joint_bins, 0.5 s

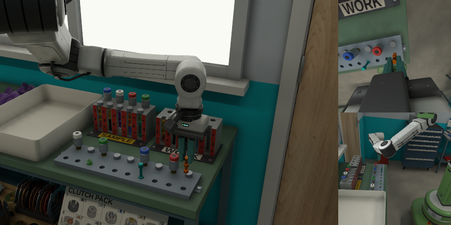R joints -37 60 102 106 -57 -88 -72, 670 -163 898, 0 0 -100, -1 -100 0, 13. Torso joints 548. Base. Camera -131 -412 1434, 84 32 -44, 36 -93 2

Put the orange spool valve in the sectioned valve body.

144 151 96 72 98 129 177 28 129 128 128 128
